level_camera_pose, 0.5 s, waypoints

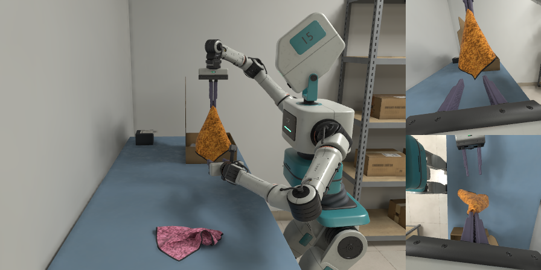R 47 254 1600, 0 100 0, -100 0 5, 2. L 61 470 1441, -21 14 97, 98 0 22, 55. Base. Camera 611, 0 24 97, 100 0 0
R512564650500600500400500505002 L515618610479514597598500522055 B500500500

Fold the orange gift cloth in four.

R512563649500600500408500539002 L515617610479515597598500521055
